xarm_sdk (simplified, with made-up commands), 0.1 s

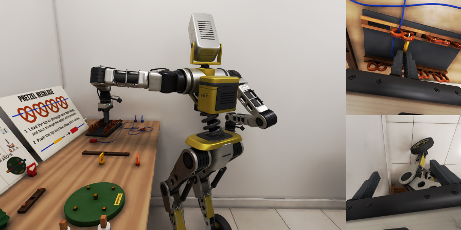R 80 -302 661, 0 -2 -100, -96 30 0, 110. L 469 399 832, 0 0 -100, -78 63 0, 6. Base. Camera -709 678 1208, 80 -53 -27, -54 -84 4
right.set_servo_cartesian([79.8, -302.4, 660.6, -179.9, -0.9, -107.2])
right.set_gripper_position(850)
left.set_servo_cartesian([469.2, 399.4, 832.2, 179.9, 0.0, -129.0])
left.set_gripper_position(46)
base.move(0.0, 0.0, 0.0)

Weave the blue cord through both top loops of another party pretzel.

right.set_servo_cartesian([79.8, -302.7, 660.8, -179.9, -0.9, -107.2])
left.set_servo_cartesian([460.9, 388.9, 832.2, 179.9, 0.0, -129.0])
left.set_gripper_position(0)
